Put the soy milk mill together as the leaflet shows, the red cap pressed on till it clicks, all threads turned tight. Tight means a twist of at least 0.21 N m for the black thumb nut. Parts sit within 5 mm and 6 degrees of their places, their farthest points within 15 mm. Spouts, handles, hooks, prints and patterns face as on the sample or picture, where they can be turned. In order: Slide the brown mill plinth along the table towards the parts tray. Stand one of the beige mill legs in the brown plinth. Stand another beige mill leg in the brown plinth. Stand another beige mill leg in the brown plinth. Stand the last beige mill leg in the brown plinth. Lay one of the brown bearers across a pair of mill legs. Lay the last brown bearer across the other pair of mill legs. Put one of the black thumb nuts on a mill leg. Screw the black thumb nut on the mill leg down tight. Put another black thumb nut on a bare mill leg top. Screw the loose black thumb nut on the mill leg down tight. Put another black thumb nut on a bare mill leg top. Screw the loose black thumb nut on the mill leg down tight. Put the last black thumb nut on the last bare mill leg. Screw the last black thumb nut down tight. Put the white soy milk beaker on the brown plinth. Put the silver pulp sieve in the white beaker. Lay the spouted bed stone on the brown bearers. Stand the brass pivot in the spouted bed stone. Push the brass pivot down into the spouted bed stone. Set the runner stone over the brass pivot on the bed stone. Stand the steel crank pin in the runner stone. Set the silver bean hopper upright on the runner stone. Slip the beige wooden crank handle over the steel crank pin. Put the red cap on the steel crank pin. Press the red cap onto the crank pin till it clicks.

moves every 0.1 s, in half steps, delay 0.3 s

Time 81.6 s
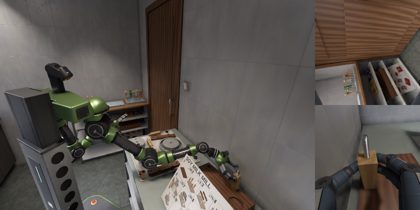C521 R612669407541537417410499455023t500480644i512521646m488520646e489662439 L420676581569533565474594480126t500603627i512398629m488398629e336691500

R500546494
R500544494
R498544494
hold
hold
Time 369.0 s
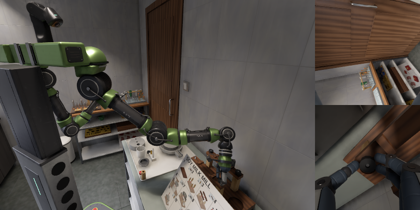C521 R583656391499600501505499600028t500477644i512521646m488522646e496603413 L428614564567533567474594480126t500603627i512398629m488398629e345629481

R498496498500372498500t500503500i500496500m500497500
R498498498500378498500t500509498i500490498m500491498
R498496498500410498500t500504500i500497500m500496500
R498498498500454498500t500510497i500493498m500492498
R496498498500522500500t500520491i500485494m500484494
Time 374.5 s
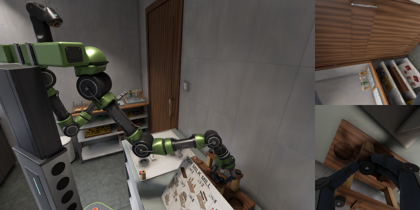C521 R583656391500600500407500536025t500477643i512515645m488523646e482614409 L428614564567533567474594480126t500603627i512398629m488398629e345629481

R498498504
R500498510t500496502i500504502m500497500
R502498510t500500501i500501501
Rt500512497i500492498m500489497
Rt500526489i500480492m500480492
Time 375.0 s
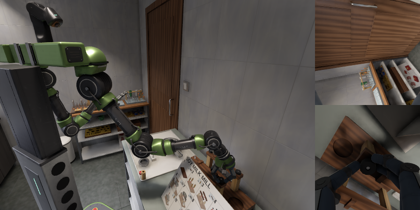C521 R583656392500600500406500534024t500478644i512516645m488523646e482614409 L428614564567533567474594480126t500603627i512398629m488398629e345629481

Rt500528486i500477490m500478491
Rt500521491i500482493m500484494
R496496500500506500500t500517493i500484494m500486495
R496496498500542500500t500516495m500487496
R496498496500584500500t500515495i500485495
R494498496500616498500t500515495i500486495m500488496
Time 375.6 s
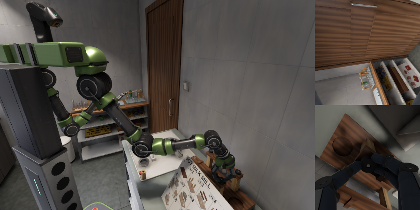C521 R584656392500600500406500534018t500481643i512515645m488518645e483614410 L428614564567533567474594480126t500603627i512398629m488398629e345629481

R496498496500626498500
R496500496500628498500t500515494
R496500494500630500500
R496500496498630500500
R496500496498630502500
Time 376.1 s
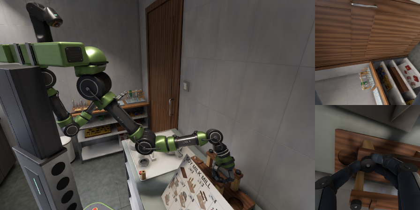C521 R583656392500600501455499589019t500481644i512515646m488518646e489609413 L428614564567533567474594480126t500603627i512398629m488398629e345629481

R496500496500630500500t500513495m500489496
R494500496500624500500t500510497i500490497m500492498
R494498494500590500500t500503499i500496499m500497499
R494496494500544502500t500499500i500501500m500501500
R496498496500478502500t500498500i500502500m500502500
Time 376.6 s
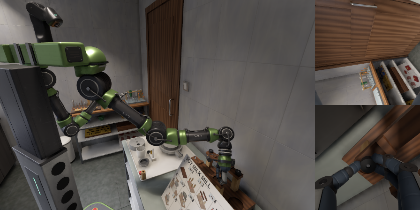C521 R583656391501600500539499592019t500481644i512515646m488518645e504594412 L428614564567533567474594480126t500603627i512398629m488398629e345629481

R498498498502422500500t500497500i500503500m500503500
R498498500500386500500
R496496498500372498500
R496496498498370498500
R498498498500370498500
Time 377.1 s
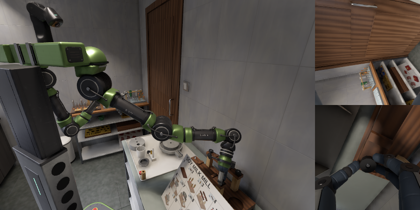C521 R583656391500600501542499591025t500478644i512518646m488521646e502597412 L428614564567533567474594480126t500603627i512398629m488398629e345629481

R498498498500372500500
R498498498500372500500t500497501i500504500m500502500
R498498500500372498500t500499502m500501501
R498496500500378498500t500497502i500499501m500498501
R498496498500410496500t500503500i500496500m500498500
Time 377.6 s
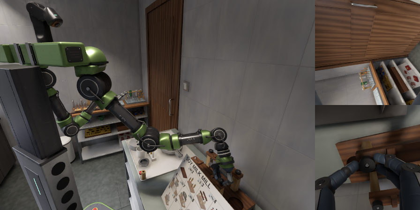C521 R583656391499600501450499586027t500476644i512519646m488522646e487611412 L428614564567533567474594480126t500603627i512398629m488398629e345629481

R498496498500454498500t500516494i500486496m500488496
R496500498500522498500t500504499i500498499m500498499
R496500498500578500500t500514495i500490496m500489497
R496498500500614500500t500522490i500482493m500482494
R496498498500626500500t500527487i500479491m500479492
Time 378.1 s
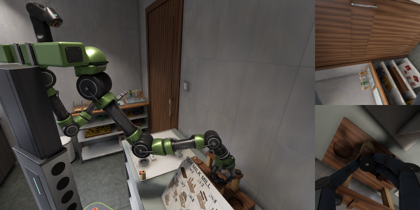C521 R583656391500600500407500537021t500479644i512517646m488518645e482614409 L428614564567533567474594480126t500603627i512398629m488398629e345629481

R498498498498630500500t500524489i500481493m500481493
R498498498498630500500t500522490i500483493m500482493
R498498498498630500500t500516494i500487495m500486495
R496498498498630500500
R496498498498630500500t500518493i500485495m500485495
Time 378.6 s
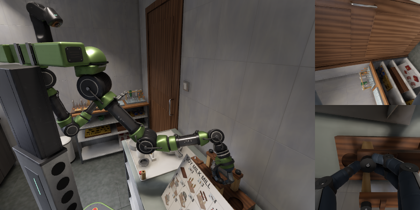C521 R582656391500600501464499593018t500481643i512516645m488517645e492607413 L428614564567533567474594480126t500603627i512398629m488398629e345629481

R496498498498624502500t500515495i500488496m500488496
R496496498500590502500t500505499i500496499m500496499
R496496496500544500500t500499500i500501500m500501500
R496496498500478500500t500498500i500502500m500502500
R498498498500422500500t500498499i500503500m500502500
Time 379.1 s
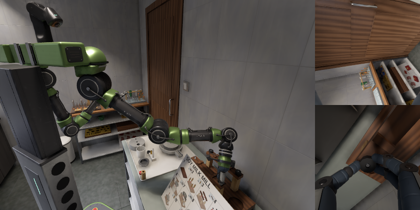C521 R582656391500600500559500581020t500480644i512516645m488518645e507590411 L428614564567533567474594480126t500603627i512398629m488398629e345629481

R498498500500386500500m500502500
R498496498500372498500
R498496498498370498500
R496496498498370498500
R496498498498372498500
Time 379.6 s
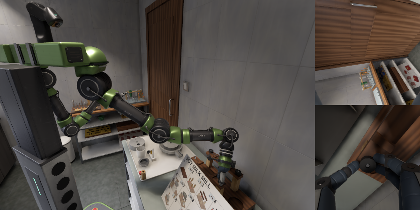C521 R583656391500600501524499597026t500477644i512519646m488520646e499600413 L428614564567533567474594480126t500603627i512398629m488398629e345629481

R498498500500372500500t500497502i500501501m500501501
R498498500500372500500t500501501i500498500m500498500
R498498500500378498500t500508498i500493498m500493498
R498496498500410496500t500522492i500483494m500483494
R498496498500454498500t500532484i500475489m500475490
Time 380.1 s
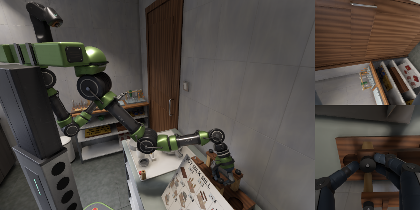C521 R583656391499600500434499575028t500476644i512520646m488522646e485612411 L428614564567533567474594480126t500603627i512398629m488398629e345629481

R498496498500522500500t500531483i500475488m500475489
R496498498500578500500t500529485i500475489m500475489
R496498498500614500500t500527487i500477490m500476490
R496496498498626498500t500525488i500478491m500477491
R498498498498630500500t500524489i500479491m500478491
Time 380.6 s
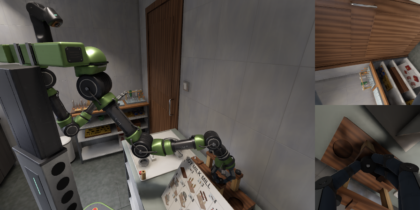C521 R583656391499600500411499545018t500481643i512515645m488518645e483614410 L428614564567533567474594480126t500603627i512398629m488398629e345629481

R498498498498630500500t500523490i500480492m500479492
R498498498498630500500t500522490i500481492
R496498498498630500500m500480492
R496498498498630500500t500521491i500482493
R494498498500624502500t500516494i500486495m500485495
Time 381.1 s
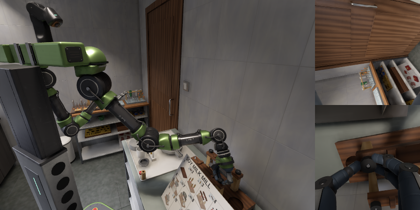C521 R583656391500600501482499598018t500481643i512515645m488518645e495605413 L428614564567533567474594480126t500603627i512398629m488398629e345629481

R494496496500592502500t500505499i500495499m500495499
R492496496500546502500t500499500i500501500m500501500
R494496498500478502500t500498500i500502500m500502500
R496498500500422502500i500502500m500502500
R496498500500384500500
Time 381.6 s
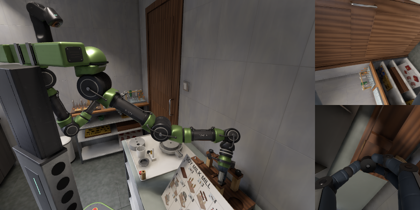C521 R583656391501600500562500579020t500480644i512516646m488518646e508589411 L428614564567533567474594480126t500603627i512398629m488398629e345629481

R496496498500370500500
R496496498500368498500t500500499
R498498498498368500500
R498498498498370498500
R498498498498370498500
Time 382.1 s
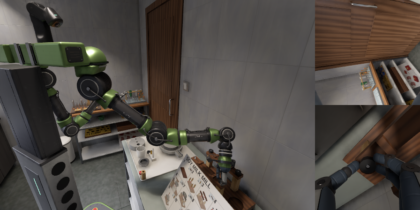C521 R583656391500600501494499600025t500478644i512518646m488521646e495604413 L428614564567533567474594480126t500603627i512398629m488398629e345629481

R498498500500370498500
R498498500500376498500t500501500
R498496498500412498500
R498496498500454498500
Rt500502500
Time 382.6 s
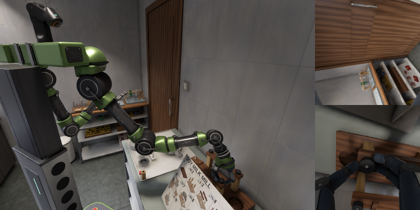C521 R583656391499600500420499560026t500477643i512518646m488521646e483614410 L428614564567533567474594480126t500603627i512398629m488398629e345629481

hold
hold
R498498500500500500500t500496502i500501501m500498501
R498498502500506500500t500509498i500492498m500492498
R498498502500542500500t500523491i500481493m500481493
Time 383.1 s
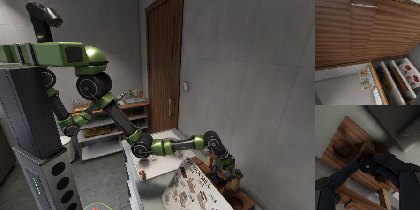C521 R583656391500600500406500534025t500478644i512518646m488521646e482615409 L428614564567533567474594480126t500603627i512398629m488398629e345629481

R498498500500584500500t500529486i500476489m500477490
R496498500500614500500t500525488i500481491m500479491
R496498498500626500500t500526488i500480491m500476490
R496498498498630500500
R498498496498632500500t500524489i500481492m500477490
R498498496498632500500t500523490i500482493m500477491
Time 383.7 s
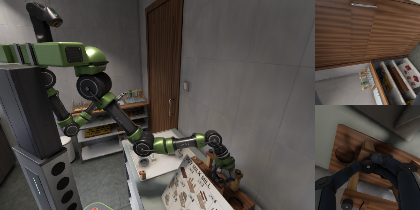C521 R583657391500600501438499579018t500481643i512514645m488518646e486612412 L428614564567533567474594480126t500603627i512398629m488398629e345629481

R498498496498632500500t500522490i500483493m500478491
R496498496498630502500t500521491i500484493
R494498496498624502500t500516494i500488495m500484494
R492496496500592502500t500506499i500496499m500494499
R492496496500546502500t500499500i500501500m500501500
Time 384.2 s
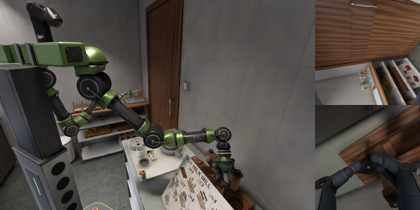C521 R583657391501600501520499598018t500481643i512513645m488519646e501598413 L428614564567533567474594480126t500603627i512398629m488398629e345629481

R494496496500480502500t500498500i500502500m500502500
R496498498500424500500i500502500m500502500
R496498498500386500500
R496496498500374500500t500499500m500501500
R496496498498370500500
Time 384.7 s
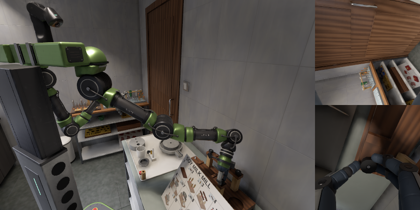C521 R583656391500600500556500583023t500479644i512516646m488521646e505593412 L428614564567533567474594480126t500603627i512398629m488398629e345629481

R498496498500370498500
R498498498500370498500t500500499
R498498498500372498500t500502499i500498500m500499500
R498498500498372498500
R498498500500378498500t500496502i500502501m500497500
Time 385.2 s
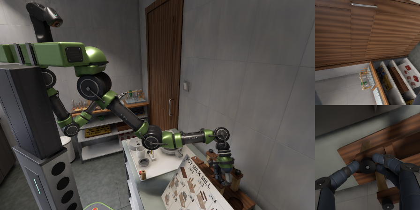C521 R583656391499600501458499591025t500477644i512517646m488522646e490609412 L428614564567533567474594480126t500603627i512398629m488398629e345629481

R498496500500410498500t500504500i500497499m500495499
R498496498500456498500t500517495i500487495m500485495
R496498498500522500500t500531486i500476489m500476490
R496500498500578500500t500524489i500482492m500480491
R496498498500614500500t500519492i500485494m500482493
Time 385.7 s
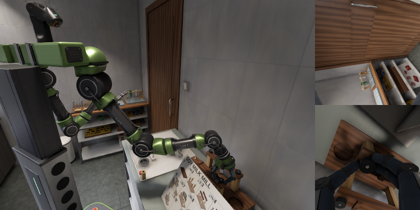C521 R583656391500600500408500538023t500477644i512515646m488519646e482614409 L428614564567533567474594480126t500603627i512398629m488398629e345629481

R496498498498626500500t500518493i500486495
R498498498498630500500t500519492i500485494m500481493
R498500498498630500500t500521491i500483493m500479492
R498500498498630500500
R496500498498630500500t500520492i500484494m500480493
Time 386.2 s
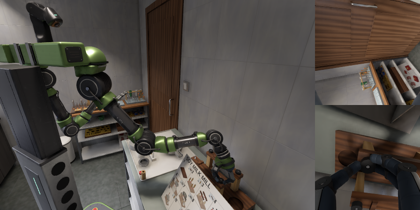C521 R582656391499600501447499585018t500481643i512513645m488519646e489610412 L428614564567533567474594480126t500603627i512398629m488398629e345629481

R496500496498630500500t500519493i500485494m500481493
R496500498500624502500t500514495i500489496m500485495
R494498496500590502500t500505499i500496499m500495499
R494496496500546502500t500499500i500501500m500501500
R496498496500478500500t500498500i500502500m500502500
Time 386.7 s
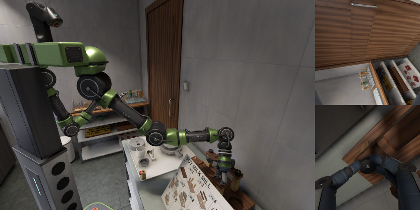C521 R583656391501600500547500588018t500481643i512513645m488519646e504594412 L428614564567533567474594480126t500603627i512398629m488398629e345629481

R498498498502422500500t500498500i500502500m500502500
R496500500500386500500
R496498500500372500500
R496498498498370498500t500500499i500500499
R498496498500370498500t500500499
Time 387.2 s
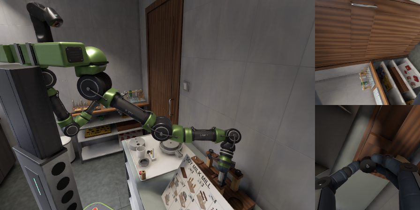C521 R583656391500600501542499591024t500478644i512516646m488521646e502597412 L428614564567533567474594480126t500603627i512398629m488398629e345629481

R498498498500372498500
R498498498500372500500t500502500i500499500m500499500
R498498498500372498500i500498500
R498496500500376498500t500495502i500504501m500497500
R498496500500410498500t500508498i500494498m500491497
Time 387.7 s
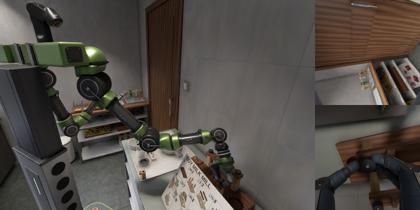C521 R583656391499600501450499586025t500477643i512517645m488522646e487611412 L428614564567533567474594480126t500603627i512398629m488398629e345629481

R498496500500456498500t500522491i500484494m500481493
R496500498500522498500t500534482i500474488m500474488
R496500500500578500500t500529486i500479491m500477490
R496498500500614500500t500525489i500482493m500479492
R496498500500628500500t500524490
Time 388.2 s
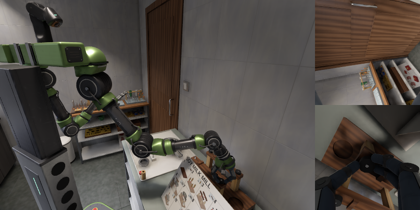C521 R583656391500600500408499540018t500480643i512513644m488517645e482614409 L428614564567533567474594480126t500603627i512398629m488398629e345629481

R496498498498630500500t500526488i500480492m500477491
R498500498498632500500t500527487i500480491m500477490
R498500498498632500500t500525488i500482492m500477490
R496500498498632500500t500523490i500485493m500478491
R496500496498632502500t500521491i500487494m500479491
